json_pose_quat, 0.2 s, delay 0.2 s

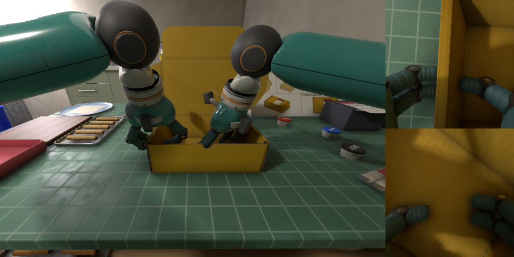R 512 -60 5, 29 15 -95, 62 -78 7, 46, tips 0 -32 129, 12 32 130, -12 31 129. L 500 78 28, 40 0 -92, 2 -100 0, 19, tips 0 19 129, 12 -17 130, -12 -17 130. Base. Head 0 26. Camera 194 0 220, 90 0 -43, 0 -100 0
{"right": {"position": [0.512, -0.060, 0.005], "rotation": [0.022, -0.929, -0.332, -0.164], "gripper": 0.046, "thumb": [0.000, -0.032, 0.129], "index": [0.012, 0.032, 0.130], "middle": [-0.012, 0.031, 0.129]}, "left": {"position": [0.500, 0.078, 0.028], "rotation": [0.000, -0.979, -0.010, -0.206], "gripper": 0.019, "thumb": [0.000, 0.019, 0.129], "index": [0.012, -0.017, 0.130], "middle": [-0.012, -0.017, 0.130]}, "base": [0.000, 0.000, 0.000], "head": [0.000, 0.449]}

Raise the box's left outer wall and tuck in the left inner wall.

{"right": {"position": [0.509, -0.064, -0.014], "rotation": [0.019, -0.932, -0.328, -0.157], "gripper": 0.055, "thumb": [0.000, -0.038, 0.134], "middle": [-0.012, 0.036, 0.135]}, "left": {"position": [0.499, 0.083, 0.028], "rotation": [0.007, -0.979, -0.008, -0.204], "gripper": 0.004, "thumb": [0.000, 0.006, 0.121], "index": [0.012, -0.008, 0.125], "middle": [-0.012, -0.009, 0.126]}, "head": [0.002, 0.448]}
